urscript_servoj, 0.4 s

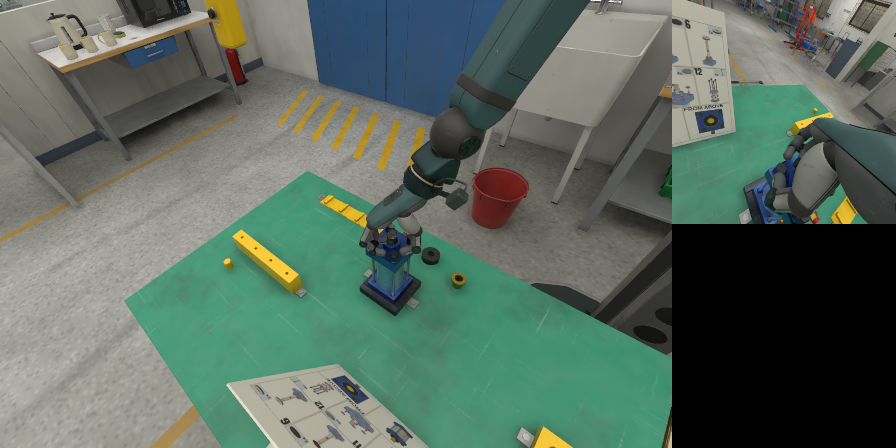R joints -57 71 80 -3 30, 385 556 171, -26 14 -95, 82 55 -14, 13, tips 17 27 107, 18 67 108, 7 44 73. Torso joints 937. Base. Camera 184 859 645, 52 -46 -72, -74 -67 -11
servoj([-0.9956, 1.2451, 1.3885, -0.0488, 0.5158])
rq_move(220)
set_thumb([0.017, 0.027, 0.107])
set_index([0.018, 0.067, 0.108])
set_middle([0.007, 0.044, 0.073])
set_torso([0.937])
set_base([0.000, 0.000, 0.0000])

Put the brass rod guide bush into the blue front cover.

servoj([-0.9954, 1.2229, 1.4101, -0.0505, 0.5274])
rq_move(221)
set_thumb([0.017, 0.028, 0.107])
set_middle([0.007, 0.043, 0.074])
set_base([0.000, 0.000, -0.0004])
